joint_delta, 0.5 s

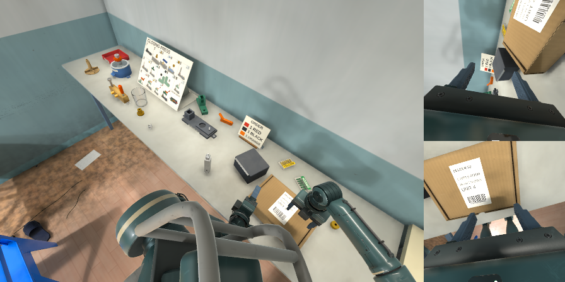R joints 96 24 -95 91 95 -87 68, 476 -67 191, 0 0 -100, -1 -100 0, 80. L joints 20 19 -63 133 -46 -102 -35, 412 106 180, 92 24 -30, -31 2 -95, 79. Torso joints 485. Base. Camera 46 -2 931, 45 45 -78, 74 -67 4

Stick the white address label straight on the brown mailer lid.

R502502502500503496499500 L501499498498498500502500
